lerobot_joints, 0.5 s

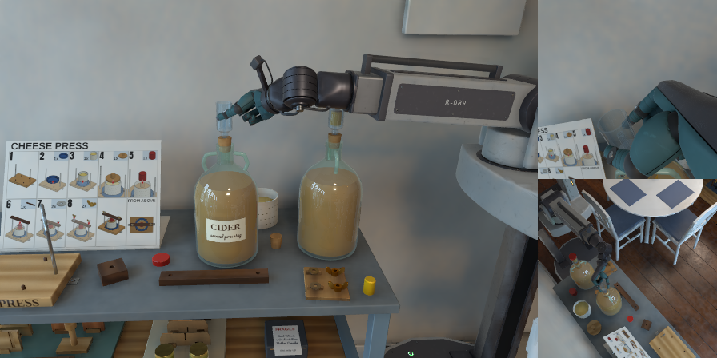R joints -4 94 35 121 62 -40, 713 -104 375, 84 -16 -52, -19 -98 0, 13, tips 22 22 122, 16 66 123, 7 33 70, -8 29 64, -17 30 57. Torso joints 688. Base. Camera 672 882 618, -6 -92 -38, -100 6 1
{"j1.pos": -4.3, "j2.pos": 94.3, "j3.pos": 34.8, "j4.pos": 121.0, "j5.pos": 62.2, "j6.pos": -40.1, "grip.pos": 14, "thumb_x.pos": 22.2, "thumb_y.pos": 21.8, "thumb_z.pos": 121.5, "index_x.pos": 16.0, "index_y.pos": 66.5, "index_z.pos": 122.9, "middle_x.pos": 6.9, "middle_y.pos": 32.7, "middle_z.pos": 70.4, "ring_x.pos": -7.7, "ring_y.pos": 29.1, "ring_z.pos": 64.0, "little_x.pos": -17.1, "little_y.pos": 30.4, "little_z.pos": 56.6, "t1.pos": 688.1, "forward.pos": 0.0, "left.pos": 0.0, "turn_left.pos": 0.0}

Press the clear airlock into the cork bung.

{"j1.pos": -1.4, "j2.pos": 93.0, "j3.pos": 15.7, "j4.pos": 126.0, "j5.pos": 51.9, "j6.pos": -46.9, "grip.pos": 0, "thumb_x.pos": 20.5, "thumb_y.pos": 63.9, "thumb_z.pos": 102.4, "index_x.pos": 24.9, "index_y.pos": 19.9, "index_z.pos": 99.9, "middle_x.pos": 6.9, "middle_y.pos": 32.6, "middle_z.pos": 70.2, "ring_x.pos": -8.1, "ring_y.pos": 29.5, "ring_z.pos": 63.0, "little_x.pos": -16.8, "little_y.pos": 30.5, "little_z.pos": 57.8, "t1.pos": 687.1, "forward.pos": 0.1, "left.pos": 0.1, "turn_left.pos": 0.0}
